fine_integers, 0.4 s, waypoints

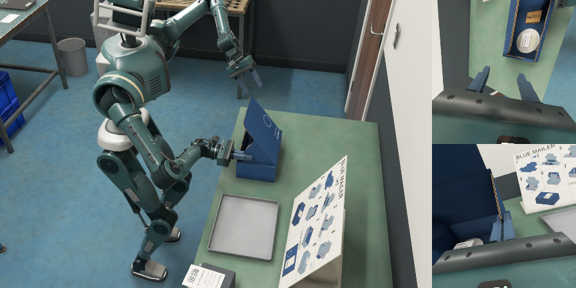R 506 -104 911, 100 -2 -1, -2 -100 -3, 2. L 471 149 1068, 58 -22 -79, -80 7 -60, 60. Base. Camera 667 -1405 2080, -17 74 -65, 98 22 -1
50592,-10428,91147,-22223,535,-22060,219,47097,14869,106778,-17744,20464,-8209,5997,0,0,0

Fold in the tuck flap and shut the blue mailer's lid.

50591,-10556,90933,-22372,672,-21904,11,49040,11087,109132,-15979,22689,-5200,6597,-4,3,-2
